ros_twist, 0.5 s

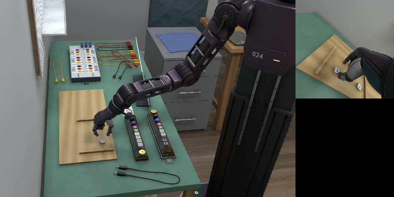R 371 -481 55, 0 0 -100, 66 -75 0, 17, tips 13 18 104, 13 60 105, 5 36 62, -8 34 56, -18 33 50. Base. Camera 1178 162 896, -73 -41 -54, -53 85 7

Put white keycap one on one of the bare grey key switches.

twist: {linear: {x: -0.001, y: -0.001, z: -0.009}, angular: {x: 0.00, y: 0.00, z: 0.36}}
gripper: {position: 0.017}
thumb: {thumb_x: 0.000, thumb_y: 0.000, thumb_z: 0.000}
index: {index_x: 0.000, index_y: 0.000, index_z: 0.000}
middle: {middle_x: 0.000, middle_y: 0.000, middle_z: 0.000}
ring: {ring_x: 0.000, ring_y: 0.000, ring_z: 0.000}
little: {little_x: 0.000, little_y: 0.000, little_z: 0.000}
cmd_vel: {linear: {x: 0.000, y: 0.000}, angular: {z: 0.000}}
